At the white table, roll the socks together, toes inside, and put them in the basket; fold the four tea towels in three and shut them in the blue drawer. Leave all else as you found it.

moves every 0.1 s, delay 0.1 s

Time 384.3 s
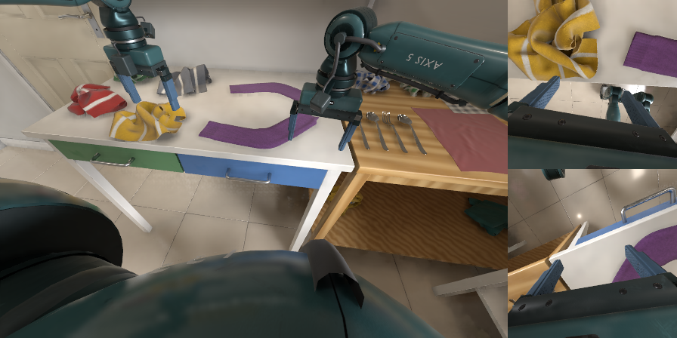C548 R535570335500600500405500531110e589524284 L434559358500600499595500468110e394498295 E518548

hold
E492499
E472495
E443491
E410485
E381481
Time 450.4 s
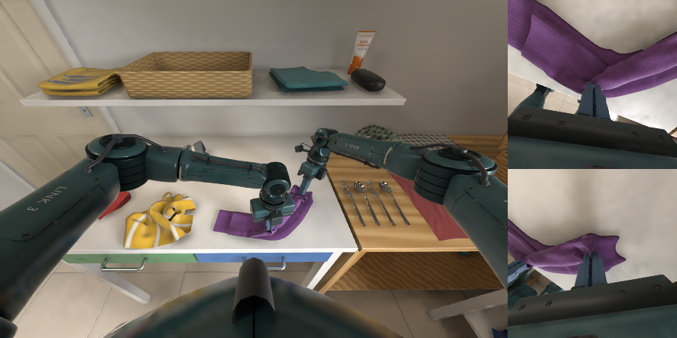C543 R541630356476594475566534567003e583555304 L511629318500600501598500522002e439551309 E500543

hold
hold
hold
hold
L500499501502500501500
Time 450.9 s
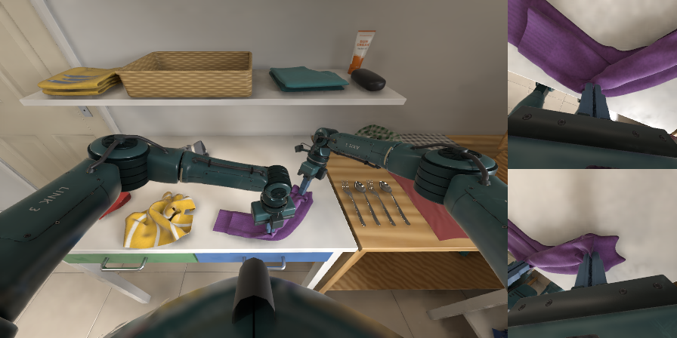C543 R541629356476594475566534567003e583554304 L511629317500600500598500522002e439552309 E500543

R499500499 L500497502504500501500
R499499499 L501494502508500502500
R499499499 L501492503511500502500
R499499499 L501490504514501502500
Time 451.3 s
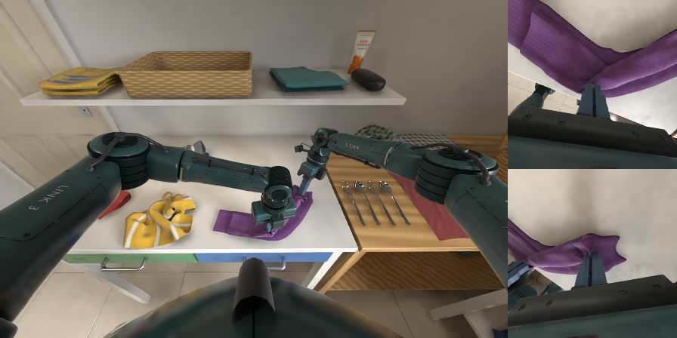C543 R541629355476594475566534567003e583554303 L511628318498600507598500522002e440550309 E500543

R498499498 L501489505515500503500
R498498498 L501488505515500503500
R498498498 L502488505515500503500
L501489505515500503495
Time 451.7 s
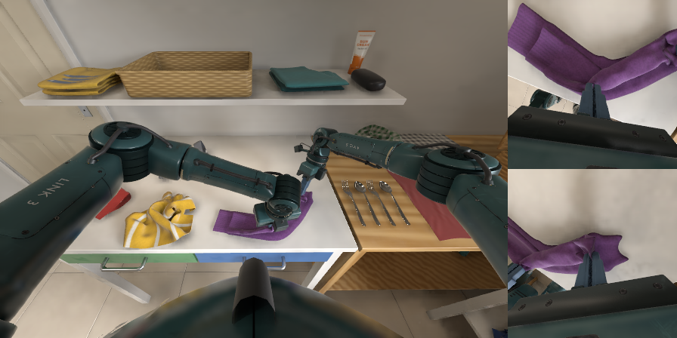C543 R540629355476594475566534567003e584554303 L512624320495596527598499521002e443545310 E500543

R498499499 L501489505515500503500
R498498499 L501489504515500503500e515489499
R498498498 L501490504514500503500
L501496501512500502500
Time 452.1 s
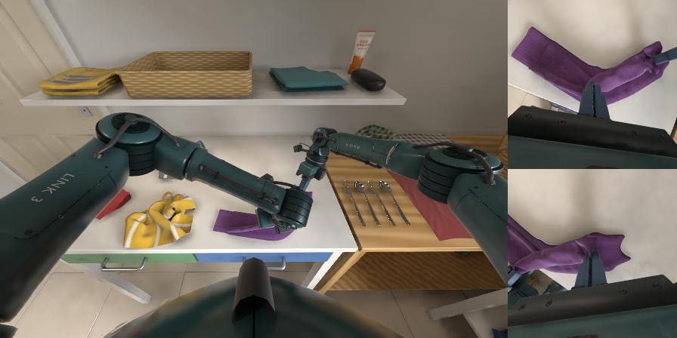C543 R539628354476594475566534567003e584554303 L512619322491588547598499521002e448542310 E500543

L501503498510500502500
R500501500 L501509494509500502500
R500501500 L501512492508500502500
R500502500 L500514492508500501500
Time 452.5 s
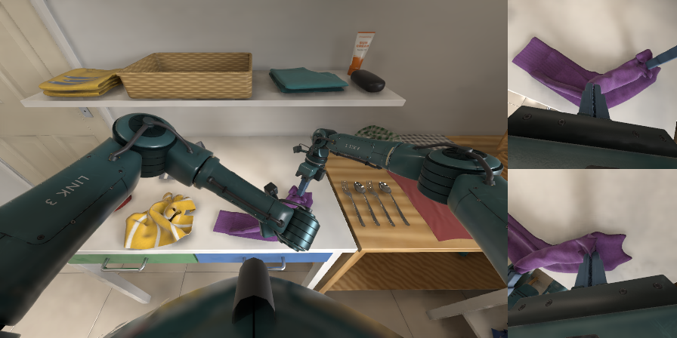C543 R539629354476594475566534567003e584554303 L513620321489579560598498521002e454543309 E500543

R500502500 L500514492507500501500e511518496
R500502500 L500514491507500501500e507522496
R500501500 L500513492507500502500e508522495
R500501500 L501512493507500501500e507522494
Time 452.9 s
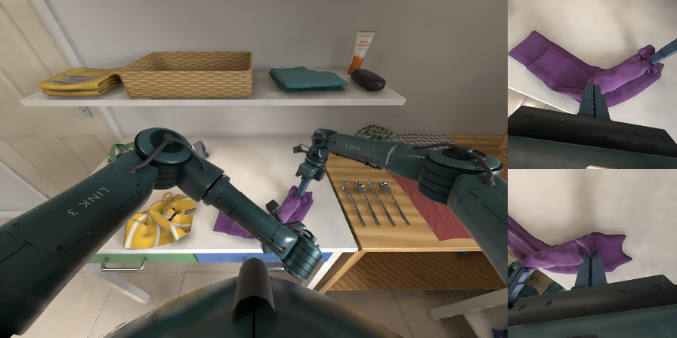C543 R539629354476594475566534567003e584554303 L513625318487572569598498520002e459549307 E500543

L501512493506500501500e504523494
R500502500 L500509494505500501500e502518495
L500506497e502509497
hold
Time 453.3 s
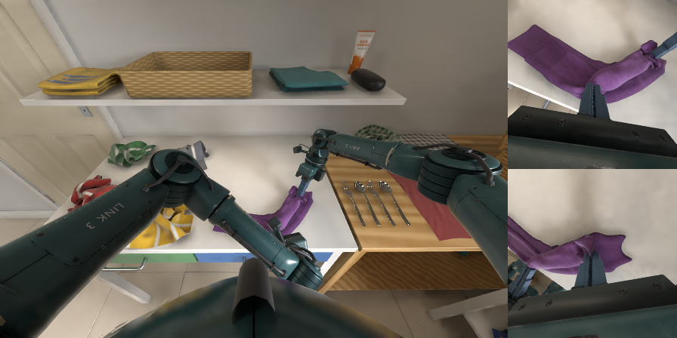C543 R539629354476594475566534567003e584554303 L513630315486565575598498520002e461558305 E500543

L500501499
hold
hold
hold
R500500500500500500510 L500500500501500500510
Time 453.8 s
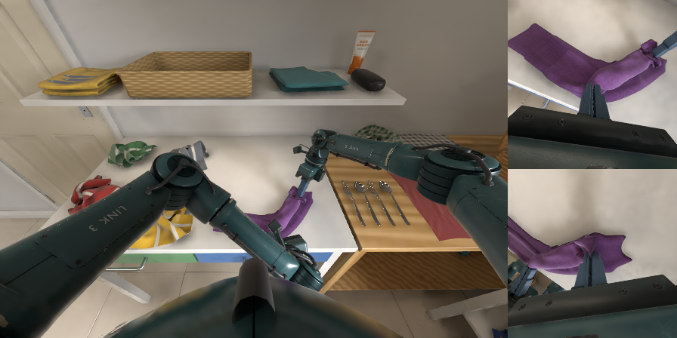C543 R539630354476594475566534567003e584554303 L513630314486565575598498520002e462559305 E500543

R500500500500500500504 L500500500501500500506
R501500501500500500510 L500500500500500500513
L499499500
R501499502500500500524 L499498500500500500525
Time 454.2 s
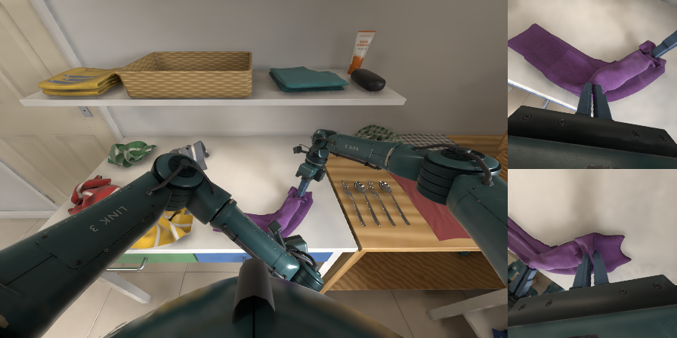C543 R539630354476594475566534567011e584554303 L513630314486564575598497520010e462559304 E500543

R501498502 L500497499
R504492504500500500519 L499491497500500500513
R507482507 L497481494
R510477508500500500510 L493476494498500500503
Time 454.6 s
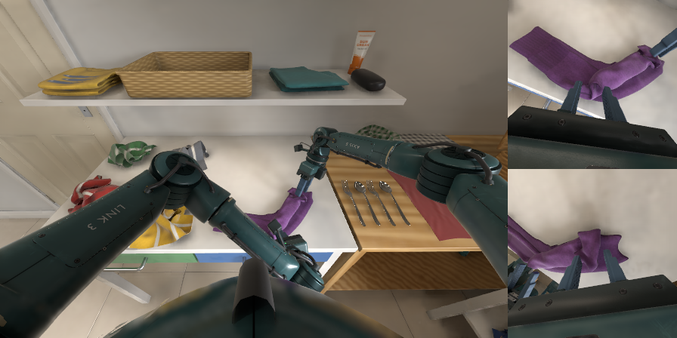C543 R541627355476594475566534567044e584554303 L512627313486564575598497520037e461558305 E500543

R510478506 L489476496496500500500e484483508
R509484502 L483480499493500499500e476481509
R508489498501500499500 L478483502490500498500
R508493494 L475486504487500498500
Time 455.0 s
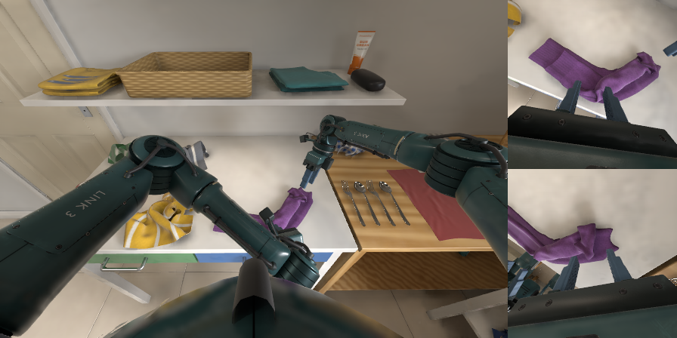C543 R544619357476594475566534567050e585550303 L507618312487570570598498520040e455552308 E500543

R509493494501501499500 L474486505486500498500
R508493495501500499500 L474487504486501498500
R508493495501500499500 L474487504487501498500e454483499
R508494494501500499500 L474486505487500498500e457482496
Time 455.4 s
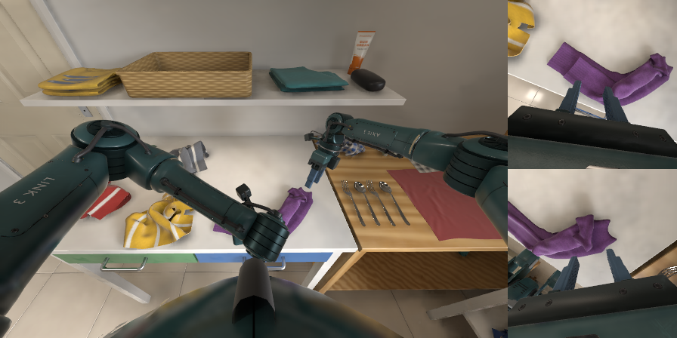C543 R548616355478595477566532568050e591547301 L496612314490583555598499519040e436545310 E500543

R509494494501500499500 L475486504486500498500e456485493
R508493495501500499500 L475487504486500497500e458488490
R508493495 L474487504487500497500
R508493494501500499500 L474487504487500498500
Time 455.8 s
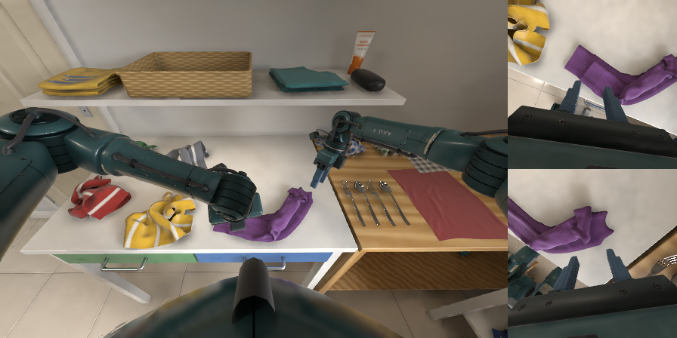C543 R551613353479596479567530568050e596545299 L485607316494592538598499519040e418539307 E500543

R508493494 L474486505486501498500
R508493495501500499500 L475486505486501498500
R508493495 L474486505486500498500
R508494495501500499500 L475487504487500498500
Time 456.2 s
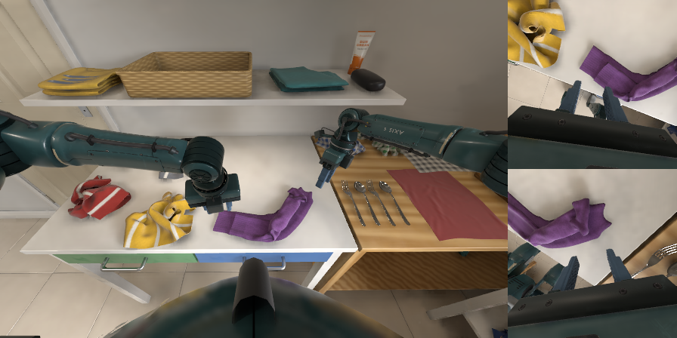C543 R555610350480596481567528569050e600543296 L474601318497598519598500518040e403535300 E500543

R508494494 L476487504488500498500
R507495495500500499500 L480489503489500498500
R504496497 L486493502492500499500
R502498499 L492497501
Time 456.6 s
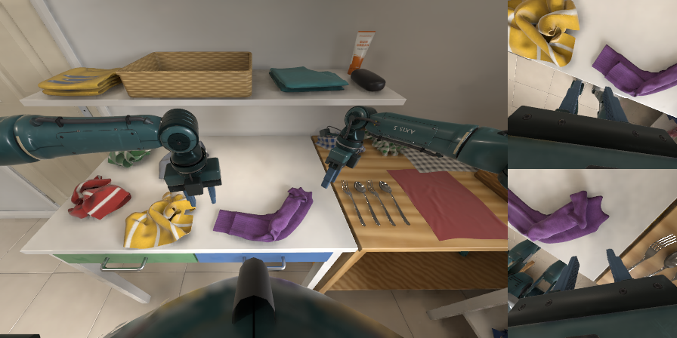C543 R558608348482596481568526569050e604541294 L465596319500600502598500518040e394534295 E500543

L497499501499500500500
hold
R500500500
L500500500
R500501500501500500500 L501501500500501500500
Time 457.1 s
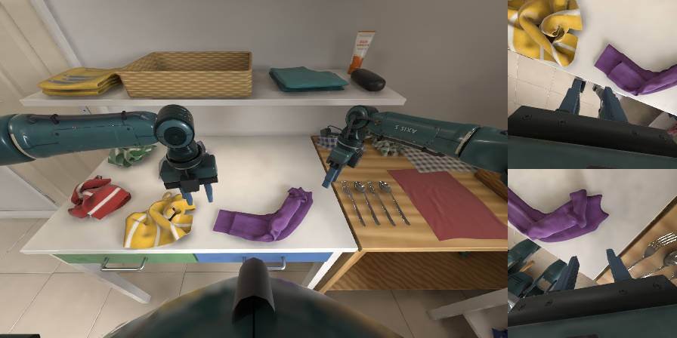C543 R558608348482596481568526569050e604541293 L464595320500600501598500518040e393534293 E500543

R499501501 L502502501500503500500
R497503502501500499500 L504504502500506501500e505499504
R495504503502500498500 L506507502500510501500e506500505
R494506504502500498500 L508509503500513500500e509500506
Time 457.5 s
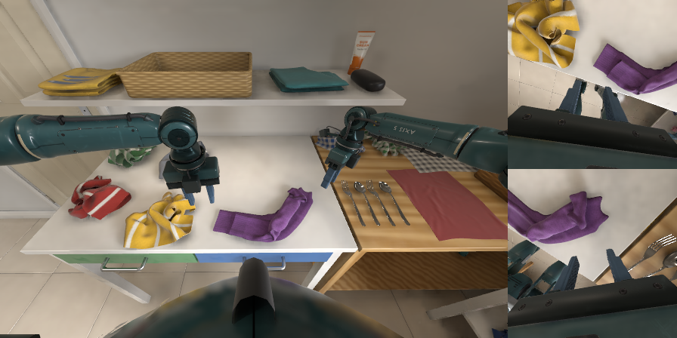C543 R557609349482597482568525569050e604542294 L465597320499600501599501512040e394534294 E500543

R493506504502499498500 L509510503499515500500e508503506
R492506504502499497500 L510509503500516500500
R492505505503499497500 L510509503500516500500
R493507504503499498500 L510510503500515500500
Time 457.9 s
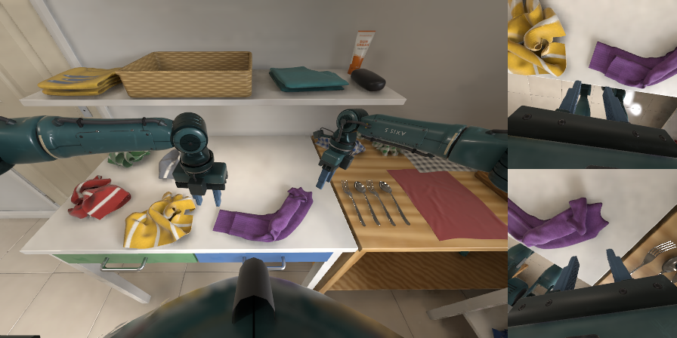C543 R554611350486598485568520570050e601542295 L469600321500600500599500490040e397535297 E500543

R493507504503499498500 L510510504500515500500
R493506504503500498500 L510510504500516500500
R492506504502500498500 L509510503500516500500
R492506505502499498500 L510510503500515500497
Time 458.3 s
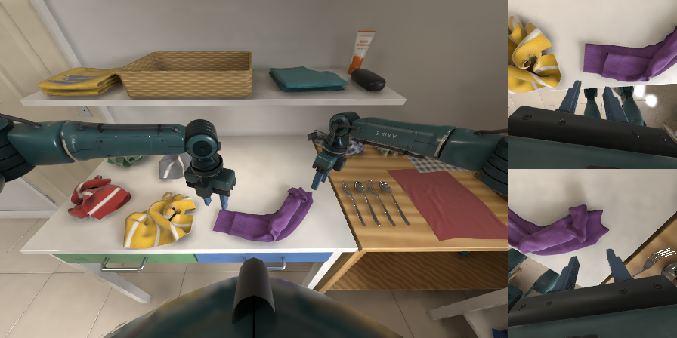C543 R551614352489599489568515572050e599542297 L473605323500600500594500467040e401537300 E500543

R493507505502499497500 L510510503500515500500
R493506504503500497500 L510510503500515500500
R493506504503500498500 L510510504500515500500
R492506504503499498500 L510510503500516500500
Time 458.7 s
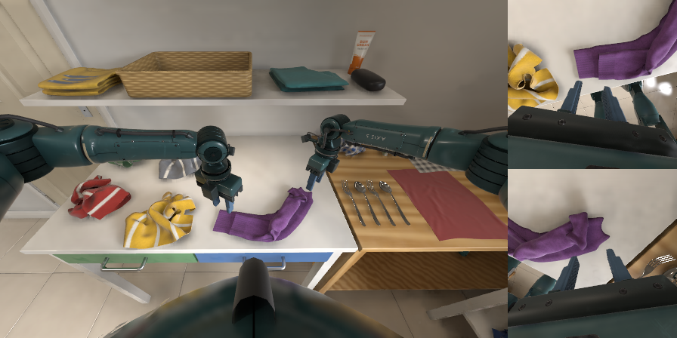C543 R548616354493599493568510573050e596543299 L477609324500600500585500447037e406540302 E500543

R493507505502499498500 L509510503500516500500e511501505
R493506504502499498500 L510510503500515500500
R493506504503499498500 L510509504500515500500
R493506504503499497500 L510510503500516500500
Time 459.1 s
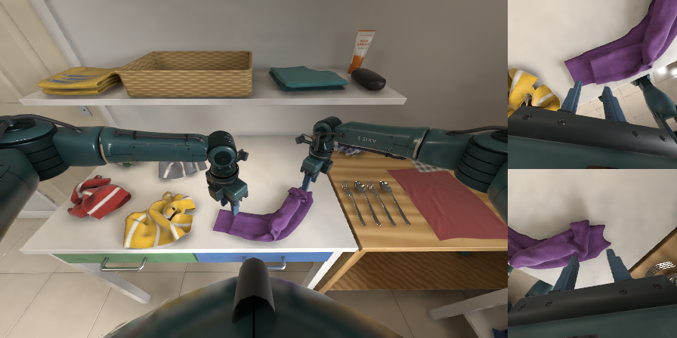C543 R545618356496600496567506574050e593544301 L481613325500600500571500429037e410541304 E500543

R492507505502499497500 L509510504500515500500
R493506505502500498500 L509510503500515500500
R495507503502500499500 L507510503500515500500
R497507502502500499500e496500502 L505510501500516500500
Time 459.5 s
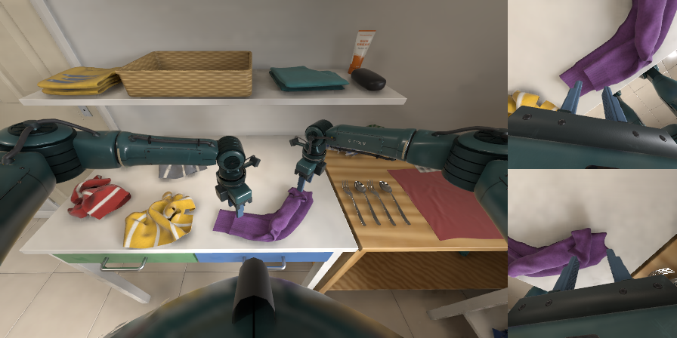C543 R542621358499600499567501574050e589545302 L485617327499600500553500415037e415543305 E500543

R499508501e496500502 L502510501500515500500
R499508500 L501511500500515500500
R500508500 L501511500500515500500
R500509500 L501511500500516500500
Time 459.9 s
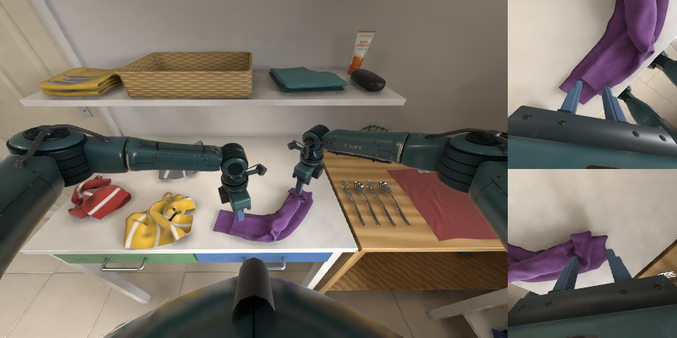C543 R542625358500600501567499575050e588546303 L486622327499600500533500406037e417546306 E500543

R500508500 L501510500500516500500
R500508500 L501510500500515500500
R500508500 L501510500500515500500
R500508500 L500510500500515500500
